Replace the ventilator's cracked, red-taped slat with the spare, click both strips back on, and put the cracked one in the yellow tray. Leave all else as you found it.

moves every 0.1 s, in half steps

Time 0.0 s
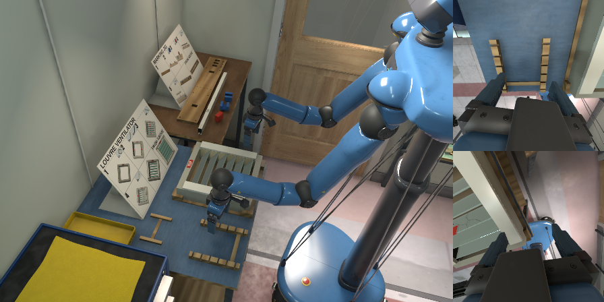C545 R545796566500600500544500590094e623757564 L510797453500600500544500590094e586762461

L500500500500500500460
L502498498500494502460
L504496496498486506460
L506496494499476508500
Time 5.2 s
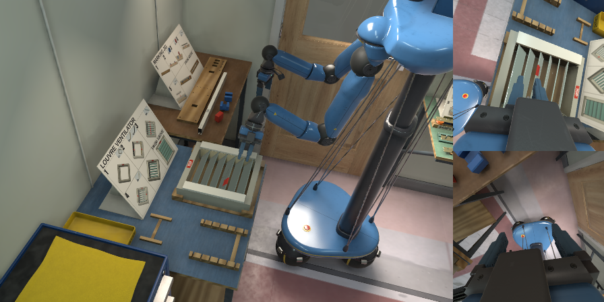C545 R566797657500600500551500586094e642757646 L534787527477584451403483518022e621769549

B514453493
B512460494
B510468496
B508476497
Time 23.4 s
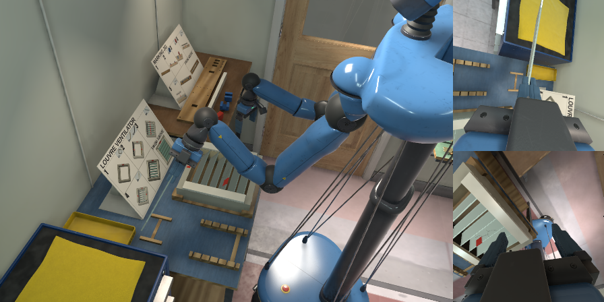C545 R537782571500600500562500578094e613743553 L468740451454579460411463528003e553747464

hold
hold
hold
hold
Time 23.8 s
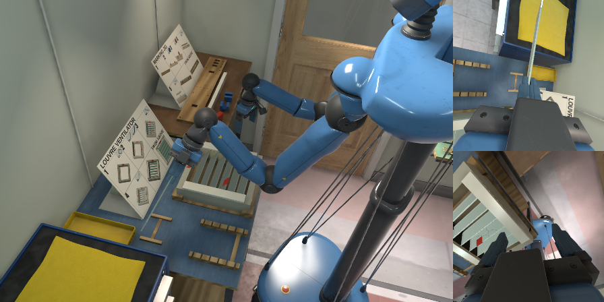C545 R537782571500600500562500578094e613743552 L468740451454579460411463528003e553747463

hold
hold
L516520501498500498500
L533542507498500496500
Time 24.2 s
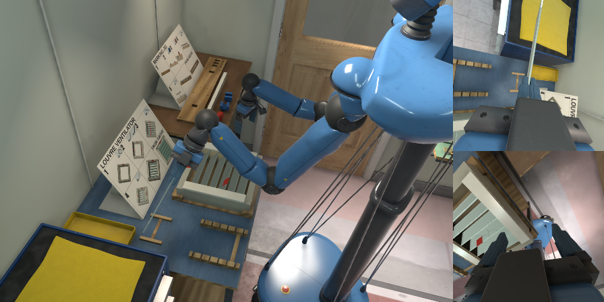C545 R537782570500600500562500578094e613743552 L470744451455580459411464528003e555748463

L547560512498498494500
L555572516497498490500
L559580515497498490500
L561582513497498490500
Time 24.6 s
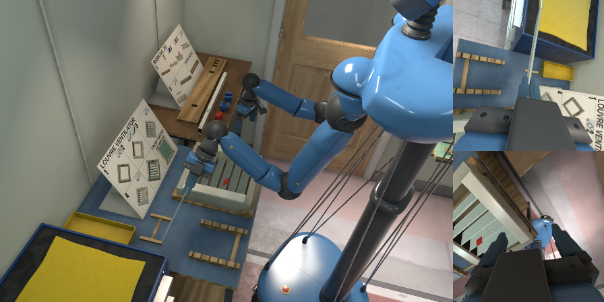C545 R537782571500600500562500578094e613743552 L482760454461582457408471528003e569753462

L559582513497498490500
L559582515497498490500
L559582515495498490500
L561582513495498490500
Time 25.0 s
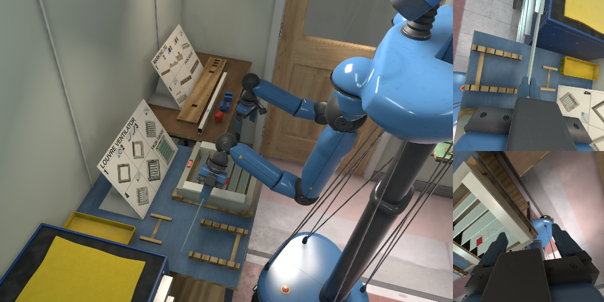C545 R537782570500600500562500578094e613743552 L495779458468583454406479527003e583756459

L559580513497498488500
L557582514497498486500
L551584512495498482500
L547582510494498480500
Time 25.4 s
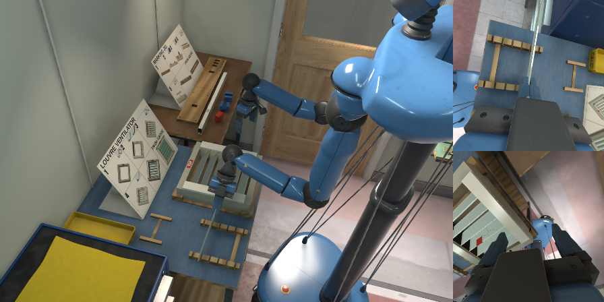C545 R537782570500600500562500578094e613743552 L507797461479585451404491526003e592756456

L537568507495498482500
L524548504495498486500
L512522503497498492500
hold
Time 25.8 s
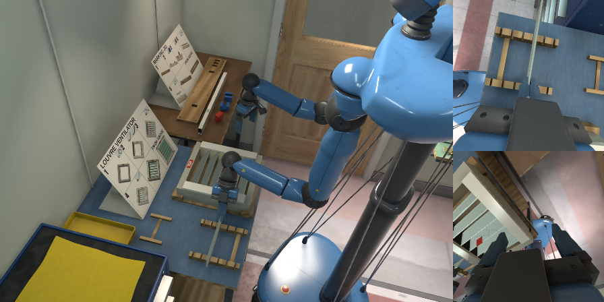C545 R537782571500600500562500578094e613743552 L512806461487585449403500524003e591756456

L500498500
L500498500500500500500
hold
L500504502502500500500
L500510502504500500500
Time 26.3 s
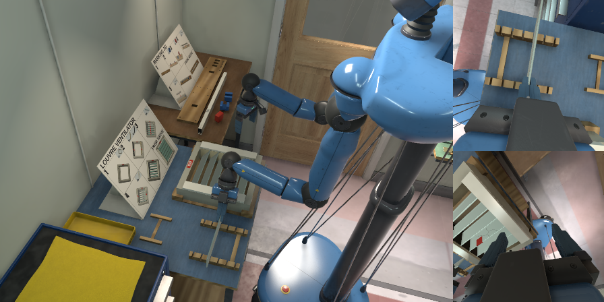C545 R537782570500600500562500578094e613743552 L512807462487586450403500524003e591756456

L500514502504500500500
L500516502
L502518500
L502516500
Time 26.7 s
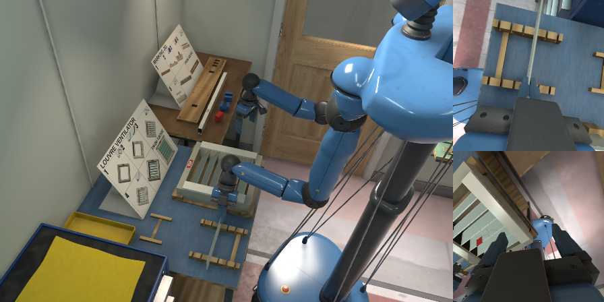C545 R537782570500600500562500578094e613743552 L512811462488587452403500524003e591756456

L500508500
hold
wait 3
L500502500
hold
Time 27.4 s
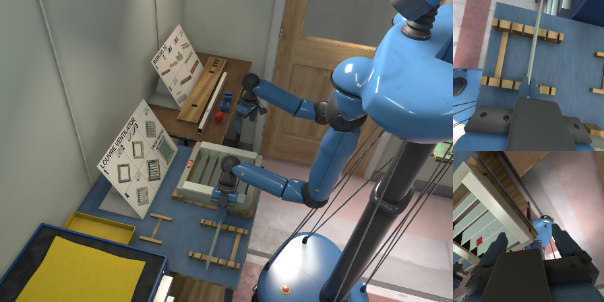C545 R537782571500600500562500578094e613743552 L512812462488586451403500524003e591756456

hold
hold
L500502500502500498519
hold
L500502500502500500500
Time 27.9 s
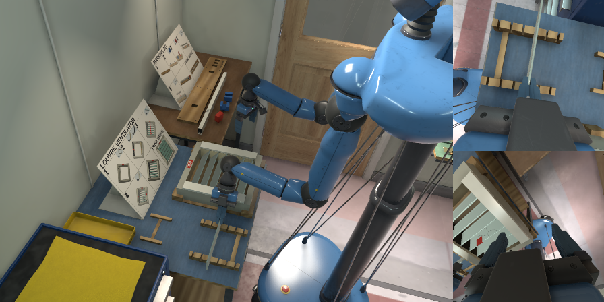C545 R537782571500600500562500578094e613743552 L512812462488586451403500524003e591756457

hold
hold
hold
R502500496500500500460 L502488506
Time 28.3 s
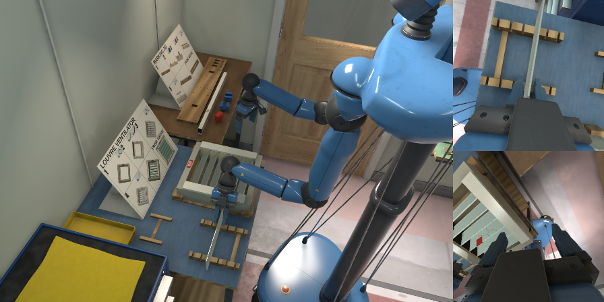C545 R537782570500600500562500578094e613743552 L512812462488587451403500524022e591756456

R503504490500498500460 L505468516
R505508482500494500460 L506460524502508498500
R506510473500494500500 L504462528504520494500
R507512467500492500500 L502472524505528490532
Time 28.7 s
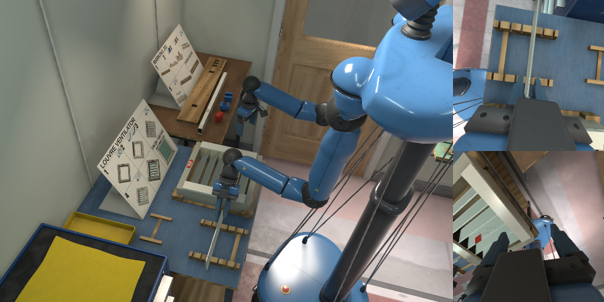C545 R538783568500600500560500580089e614744550 L513806466487587453404501529022e591756456

R507514463500490500460 L500482520507532489500
R507514459500490500460 L499488516507534489500
R509516457500490500460 L501490516507534487500
R509516457500490500470 L501490516507534487500
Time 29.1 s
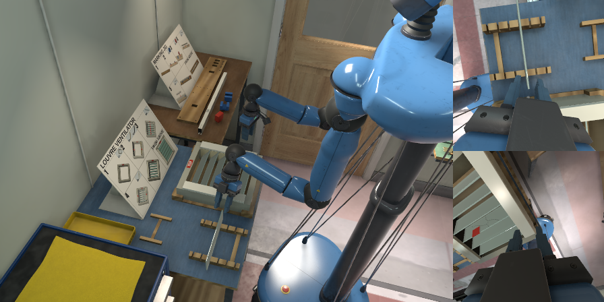C545 R540787559500600500554500584031e617746547 L513802470483591461415506552032e593756456

R509516459500490500500 L499490518507536489500
R511516457500490500500 L499492518505536490500
R509516457498490500500 L502494520505534490500
R509516457498490500500 L504496522507534487500
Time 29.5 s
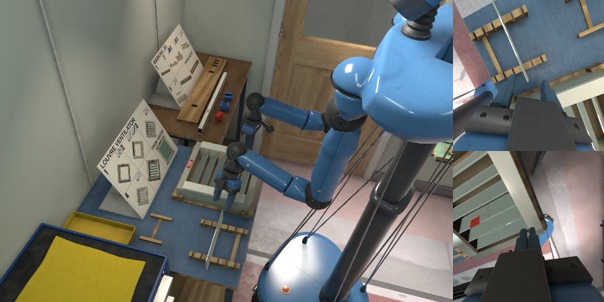C545 R542791549500600500547500588007e620747543 L513800475482594471435510575054e594756455

R509516457500490500500 L504498522507534487500
R509516457500490500500 L502502524507534489500
R509516457500490500500 L504504526507534489500
R509516457500490500500 L506504526507536487500
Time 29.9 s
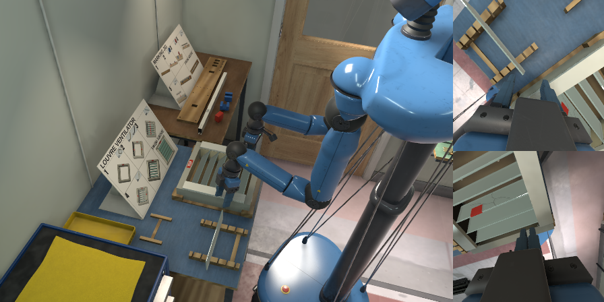C545 R544794539500600500540500592007e623749540 L514800480484597481458511590054e593756455

R509516459500490500500 L504504526507536487500
R509516459500490500500 L504504526507534489500
R509516457498490500500 L506504526507534489500
R509514459498490500500 L506504524507534487500
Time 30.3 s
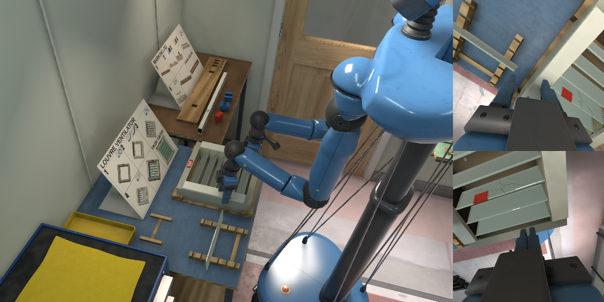C545 R546798530500600500532500595007e625749537 L515801486489599490485508599054e591756456

R509514461500490500500 L506504524507534487500
R507514465500492500500 L506504524507534489500
R506510471500494500500 L506502524507534489500
R504508478500494500500 L506502522507530489500
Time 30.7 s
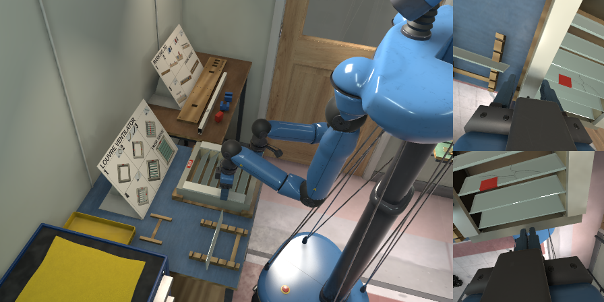C545 R547801523500600500527500596007e626750535 L516802491495600496509504600054e589756458

R503506484 L503502518505522492500
R503504490498498500500 L503502510504514496500
hold
L502500500
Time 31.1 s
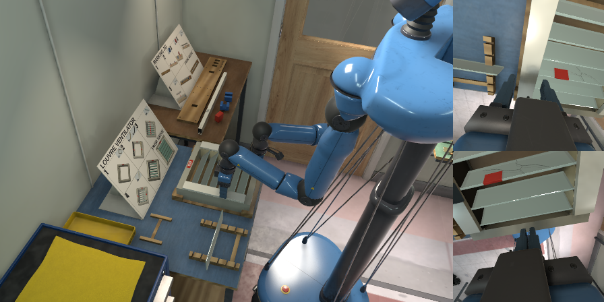C545 R548802520500600500524500597007e626750534 L516803494500600500524500597054e587756458

L500498500500500500500
hold
R500512500 L486506503
R500534500502500500500 L463516511498500500500
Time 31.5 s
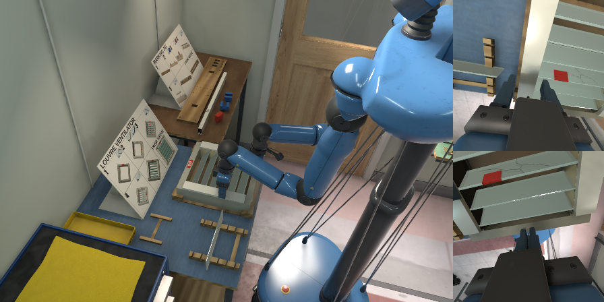C545 R548804520500600500524500597007e626750534 L514804494500600500524500597054e586756459

R500540500 L451522514
R498528500 L453524512
R498514500 L468518507500500500460
R500506500 L486506503500500500460
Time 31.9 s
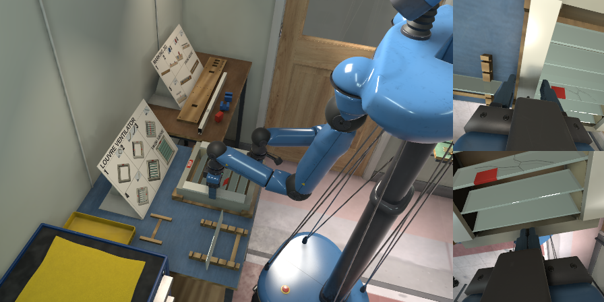C545 R548809520500600500524500597006e626750534 L506808496500600499524501597054e578755463

R500508500 L498502500500500500460
hold
L498500500500500500460
L498500502500500500461
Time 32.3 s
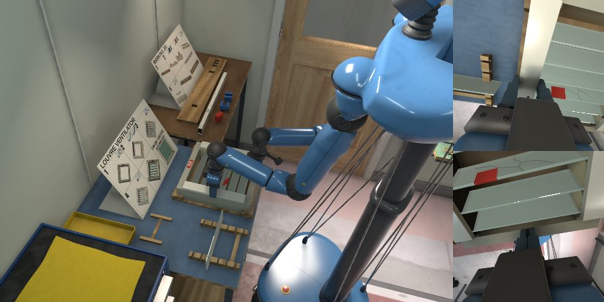C545 R548809520500600500524500597006e626750534 L506808496500600499524501597038e578755463

hold
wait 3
L498486500
L498474500
L500468500
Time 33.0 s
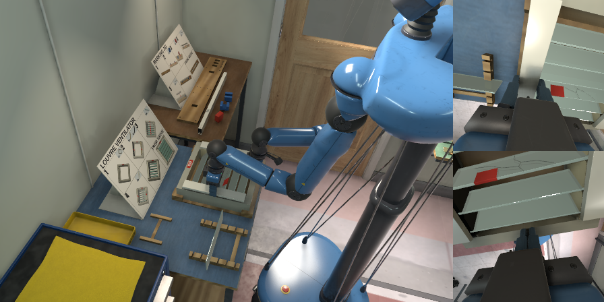C545 R548809520500600500524500597006e626750534 L506805497500600499524500597038e577755463

L500476500
L500486500
hold
hold
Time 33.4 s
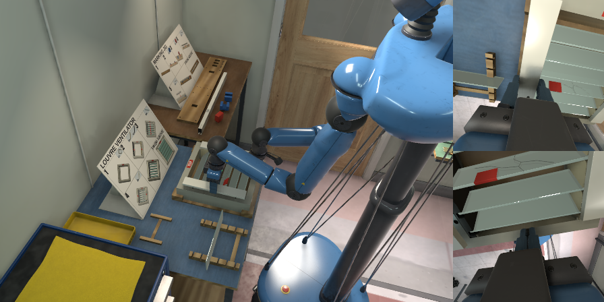C545 R548809520500600500524500597006e626750534 L506802497500600499524501597038e577755463

hold
hold
R500494500 L489498491500510500500
R498476504 L479496484500520500500
R489460519 L470496476500526500500
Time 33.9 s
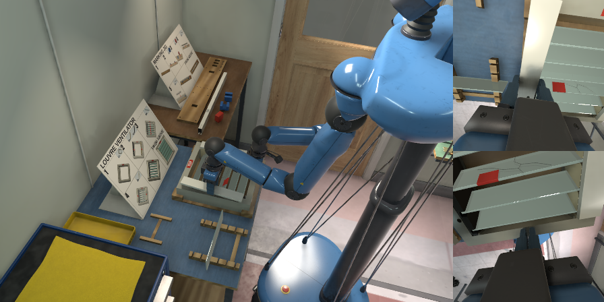C545 R547806520500600500524500597007e626750534 L503802494500600500534500594038e576755463

R483456537500500500540 L468494470500532500500
R474468558500498500540 L465492467500534500500
R468484573500500500540 L461494469498536500500
R466494577500500500540 L459498469498536500500
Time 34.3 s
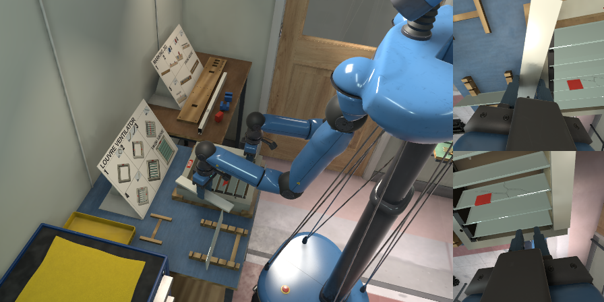C545 R542800532500600500524500597024e622748538 L496800488500600499555500584038e571753463

R466498575500500500531 L455500467500536500500
R466502573 L453502468500536500500
R467506569 L451504468500536500500
R473510560 L451504468500534502500
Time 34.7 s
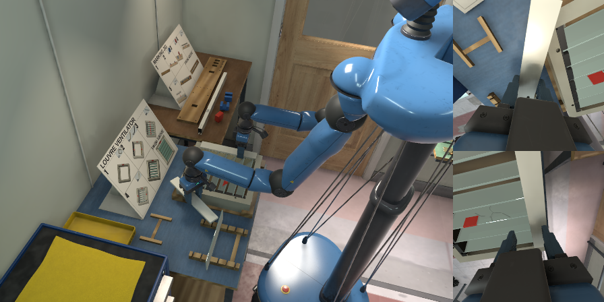C545 R534801550500600500524500597055e614744543 L484801480501600499578500563038e563751463

R480510550 L451504466500534502500
R488506527 L451504468500536500500
R497500508 L451504468500536500500
L451504466500534502500
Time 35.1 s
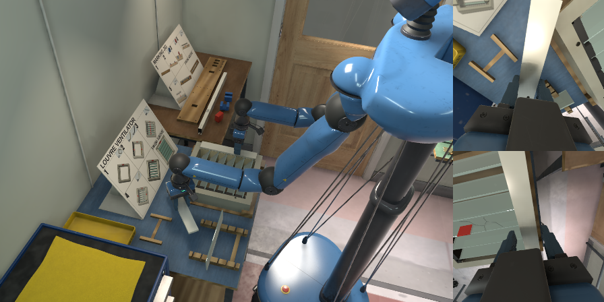C545 R531802555500600500524500597055e611742546 L473803472501600500592500539038e553747462

L453504466500534502500
L451504468500536500500
L451504470500536500500
L456510471500536500500
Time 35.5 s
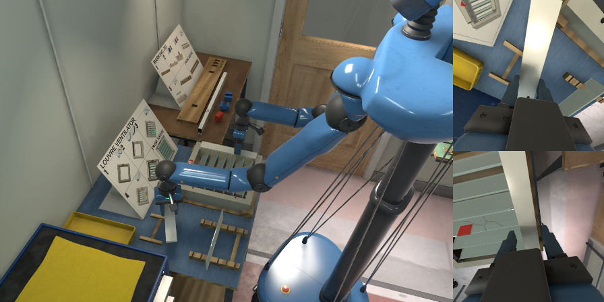C545 R531802555500600500524500597055e611742546 L462804465501600500599499513038e543742460

L460520473500536502500
R500500500 L468534478500534502500
L476548482500534502500
L485556487500532502500
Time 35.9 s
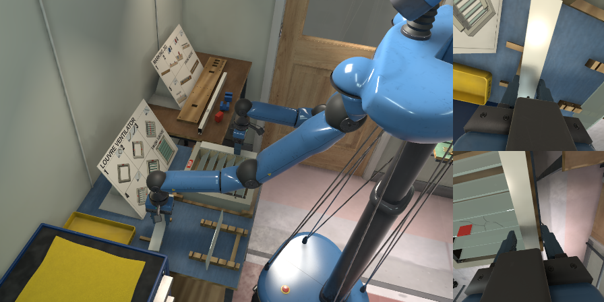C545 R531802555500600500524500597055e611742546 L456813460500600500599500486038e534735458

L491554493500526500500
L496538498500514500500
L500522500
L502516500
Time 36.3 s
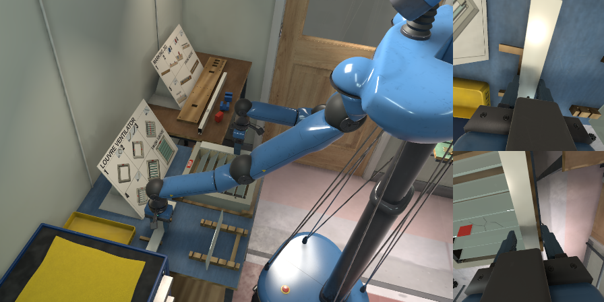C545 R531802555500600500524500597055e611742546 L455821460501600500597499477038e528730458

L500512500
L500506500
L502504502500502500500
hold
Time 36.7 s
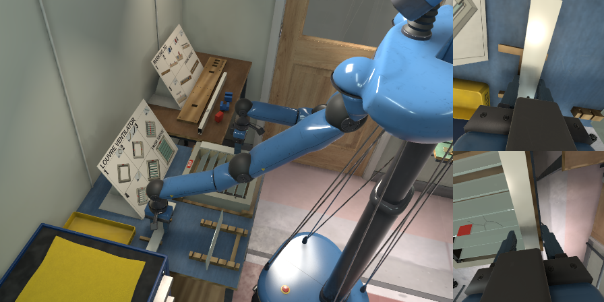C545 R532802555500600500524500597055e611742546 L455822460500600500597500476038e527728458

hold
L504504500500500498516
hold
hold
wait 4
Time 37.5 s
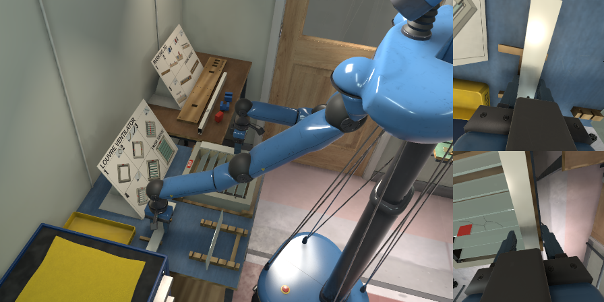C545 R531802555500600500524500597055e611742546 L455822460500600500597500476039e527729458

hold
hold
hold
R494504502 L500484502
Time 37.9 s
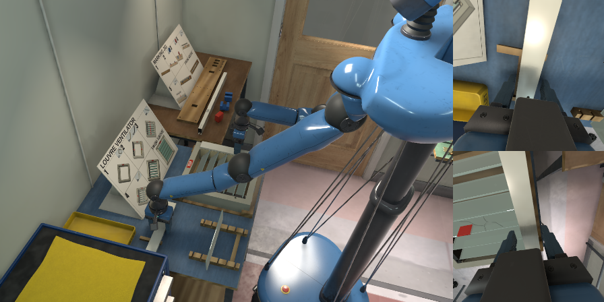C545 R531802555500600500524500597055e611742546 L455823460501600500597499476054e527728458

R478510506 L500460502
R467514509 L513448509502500504500
R465514509 L530452524503500508500
R469514508 L543458535503500510463
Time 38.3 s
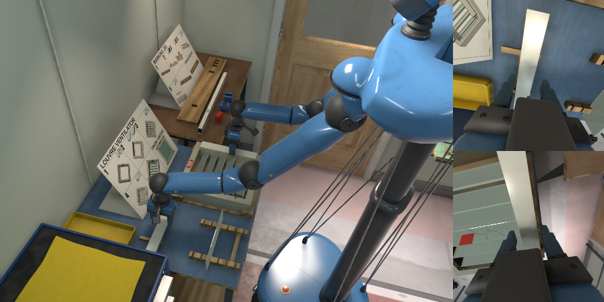C545 R525805556500600500524500597055e604737547 L458813462497600501597503476054e538738458

R474514506 L551456542503500512500
R480514506500500502460 L562452549503500514500
R488510503500500502460 L571454557505500516500
R496504502500500502460 L575460560505500516500
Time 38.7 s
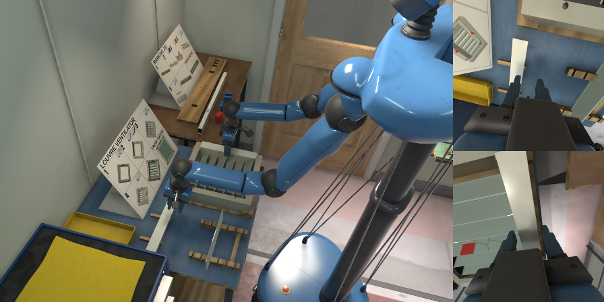C545 R520808557500600500524500597055e598732548 L471803473486599503596514476026e558750460

L577472562505500518500
R500498500500500500500 L579484564505500518500
R500498500500500500461 L579492566505500518500
L577498566505500518500
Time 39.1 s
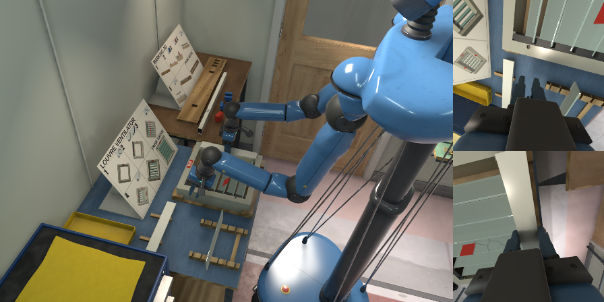C545 R520808557499600500524500597038e598732548 L488799487473596506593528477017e579755460

L579502564506500520500
L579504564506500520500
L579506564505502518500
L577508564505502518500
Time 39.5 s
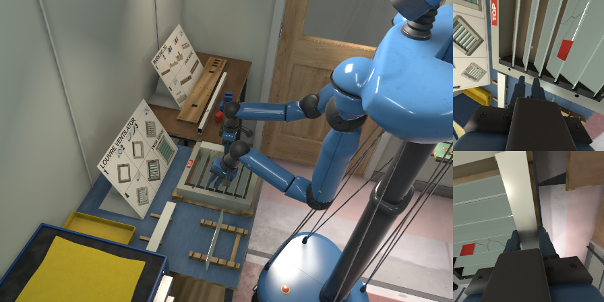C545 R520808557499600500524500597038e598732548 L505799502459591509588542478017e596756453

L577512562508500519500
L575518560507500517500
L564520551505500516500
L547518540503502512500
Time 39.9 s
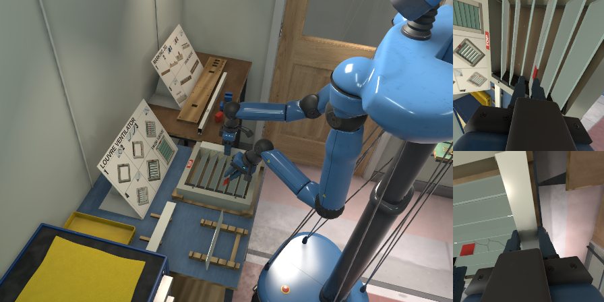C545 R520808557499600500524500597038e598732548 L521803514447584512581555480017e601755444

L528510524502502506500
L511504509
hold
hold
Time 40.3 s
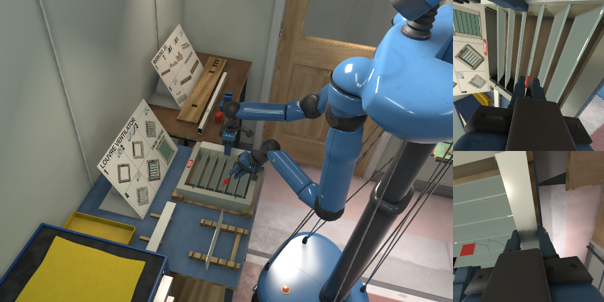C545 R520808557499600500524500597038e598732548 L524804518444582514580557480017e601755443

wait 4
R500496500
hold
hold
L486522503
L470542506
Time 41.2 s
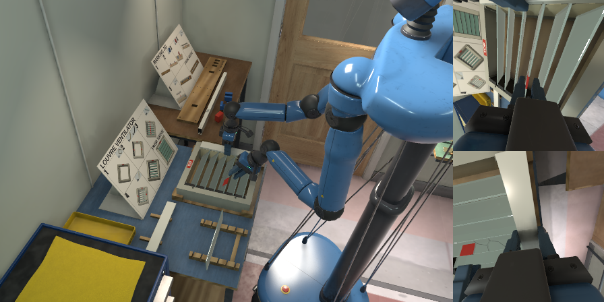C545 R520808557499600500524500597038e598732548 L524805518445582514580557480017e601755444

L470544506
L478534506500498500500
L488518503
hold
